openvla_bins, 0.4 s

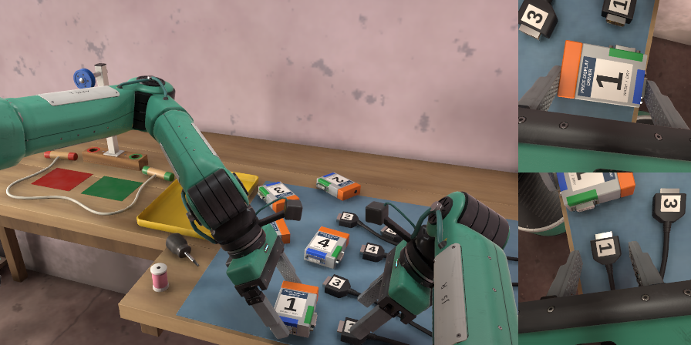R 156 209 672, -48 68 56, 35 -44 83, 57. L 45 210 715, 51 82 26, -27 43 -86, 96. Camera 544, 0 -89 -46

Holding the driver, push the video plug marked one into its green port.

129 147 137 128 127 128 131 128 128 128 128 128 128 197
